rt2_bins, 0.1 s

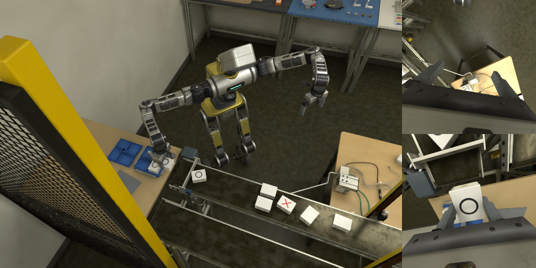R 307 -549 135, 1 0 -100, 67 -74 0, 59. L 449 280 257, 0 0 -100, 0 100 0, 110. Base. Camera 1164 -622 1456, -57 20 -80, 43 90 -8

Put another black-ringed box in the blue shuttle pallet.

0 113 116 131 128 128 128 139 128 128 128 128 128 128 0 128 128 128
